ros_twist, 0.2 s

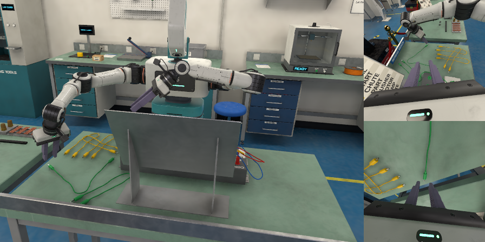R 545 -465 72, -25 -36 -90, 81 -58 0, 30. L 441 -109 291, 25 -73 -64, -95 -32 -1, 30. Base. Camera 1541 285 725, -91 -16 -39, -18 98 3

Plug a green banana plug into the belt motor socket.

right_twist: {linear: {x: 0.000, y: 0.000, z: 0.000}, angular: {x: 0.00, y: 0.00, z: 0.00}}
right_gripper: {position: 0.030}
left_twist: {linear: {x: 0.000, y: 0.000, z: 0.000}, angular: {x: 0.00, y: 0.00, z: 0.00}}
left_gripper: {position: 0.030}
cmd_vel: {linear: {x: -0.010, y: -0.001}, angular: {z: -0.01}}
